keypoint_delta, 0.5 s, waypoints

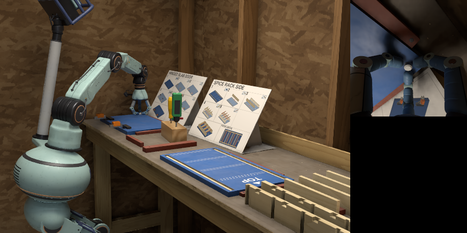R -198 529 2747, 1 100 0, 78 -1 62, 20, tips 0 -19 132, 15 9 132, -16 8 132. Base. Camera 548, 0 19 98, 100 0 0

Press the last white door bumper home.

R502483490495500499502501505t500500500i501500500m500500500 B500500500
